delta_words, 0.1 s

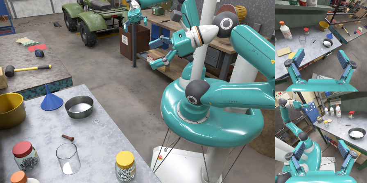R -11 300 1024, 2 30 -95, -94 34 8, 96. L 42 266 596, -89 45 11, 1 -21 98, 96. Camera 657, 0 56 83, 100 0 0

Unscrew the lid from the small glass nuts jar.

R left 6 down 33 near 29 tipnear 4 ccw 3 tipleft 2 L left 9 down 16 near 12 tipnear 3 ccw 5 tipright 7
